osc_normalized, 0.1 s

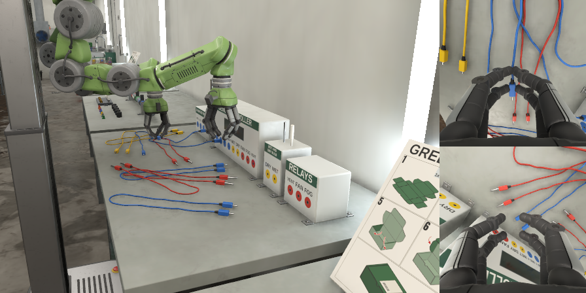R 468 -375 145, 0 0 -100, -67 74 0, 22, tips 18 -19 147, 18 19 147, -18 19 147, -18 -19 147. L 334 -7 63, 0 -1 -100, 100 6 0, 0, tips 18 4 148, 18 -7 148, -18 -12 146, -18 11 146. Base. Camera 47 -1462 454, 34 89 -29, 93 -36 0

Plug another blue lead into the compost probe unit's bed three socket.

[0.000, 0.000, 0.000, 0.000, 0.000, 0.000, 0.64, 0.000, 0.000, 0.000, 0.000, 0.000, 0.000, 0.000, 0.000, 0.000, 0.000, 0.000, 0.000, 0.071, 0.126, 0.013, 0.002, 0.002, 0.239, 1.00, 0.000, 0.000, 0.000, 0.000, 0.000, 0.000, 0.000, 0.000, 0.000, 0.000, 0.000, 0.000, 0.000, 0.000, 0.000]
